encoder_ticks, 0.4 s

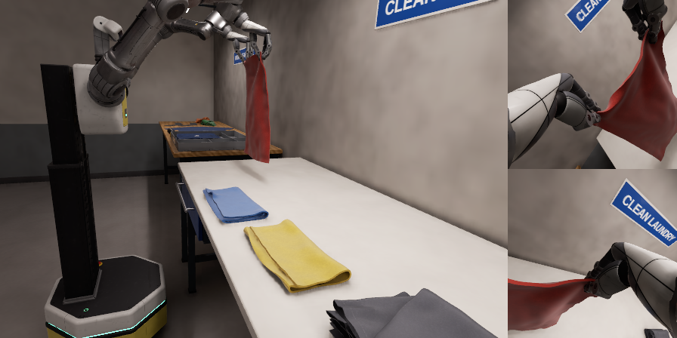R joints 132 68 -104 80 -89 71 -122, 695 -253 1373, 21 1 -98, 92 -34 19, 0, tips 17 40 135, 24 53 135, 6 54 136, -11 52 131. L joints 140 45 -111 96 94 -44 58, 694 -24 1374, 27 0 -96, -87 42 -24, 0, tips 17 -41 134, 25 -56 136, 5 -53 136, -11 -51 131. Torso joints 732. Base. Camera 209 -1539 1227, 33 91 -24, 94 -33 3
3545,2820,859,2960,1031,2861,664,0,17,40,135,24,53,135,6,54,136,-11,52,131,3638,2562,787,3140,3120,1547,2705,0,17,-41,134,25,-56,136,5,-53,136,-11,-51,131,732,0,0,2048

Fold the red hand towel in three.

3557,2798,867,2982,1029,2879,708,0,20,73,120,20,36,128,6,45,131,-11,52,131,3640,2614,789,3184,3119,1542,2687,0,20,-71,120,21,-37,128,6,-43,130,-11,-52,131,732,10,-28,2049
